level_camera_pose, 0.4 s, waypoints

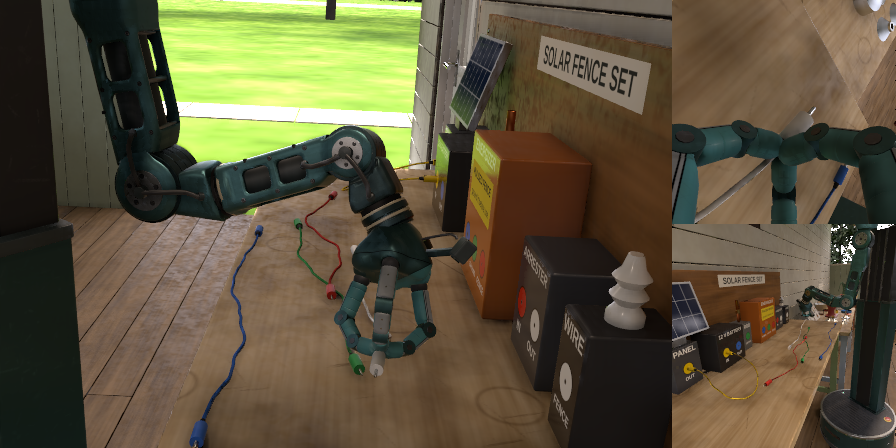R 66 387 707, -13 74 -66, -91 -36 -23, 1, tips 0 -10 137, 4 2 133, -10 6 137. Base. Camera 469, 1 32 95, 100 -5 0
R517597427487574434409464477001t500500500i500500500m500500500 B500500500

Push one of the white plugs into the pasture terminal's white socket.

R526594423515570430429458443000t500513491i489493491m516491486
